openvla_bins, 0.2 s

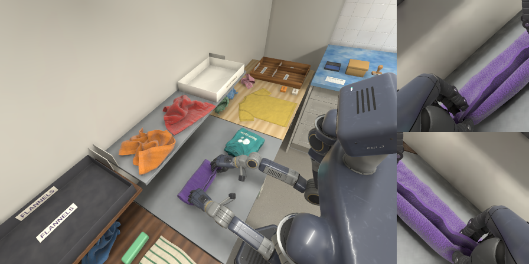R 100 218 1104, -33 57 76, -90 -44 -6, 6, tips 16 39 123, 21 60 125, 4 60 124, -13 56 122, -27 58 109. L -2 339 997, -21 43 88, 64 74 -21, 6, tips 17 -40 122, 21 -60 125, 4 -61 125, -13 -56 122, -27 -58 109. Base. Camera 978, -8 -70 -71

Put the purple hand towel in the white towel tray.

125 121 124 128 127 129 1 128 128 128 128 128 128 128 128 128 128 128 128 128 127 128 125 121 124 129 127 129 0 128 128 128 128 128 128 128 128 128 128 128 128 128 128 128 128 128 128
